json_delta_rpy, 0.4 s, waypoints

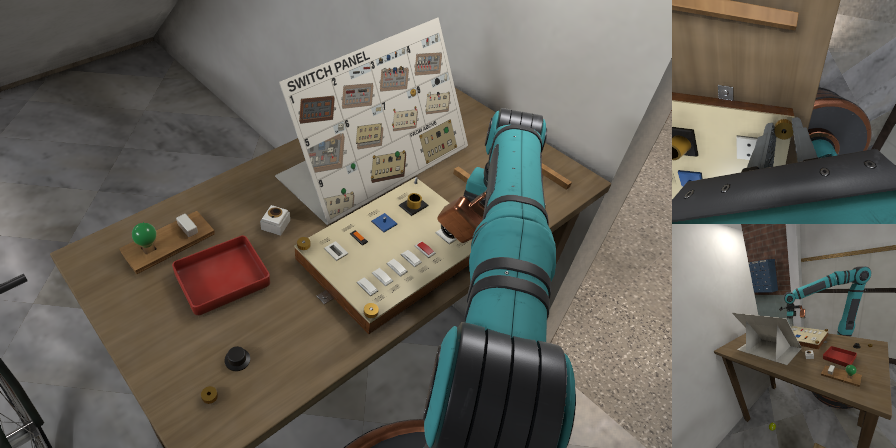R 224 -400 897, 0 0 -100, -99 -14 0, 24. Base. Camera -13 387 1710, 42 -55 -72, -78 -62 2

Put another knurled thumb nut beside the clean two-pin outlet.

{"arm": {"position": {"x": -0.2, "y": -0.3, "z": 0.0}, "rotation": {"roll": 0.0, "pitch": 0.1, "yaw": -28.1}, "grip": 0.13}, "base": {"forward": 0.0, "left": 0.1, "turn_left": 0.0}}
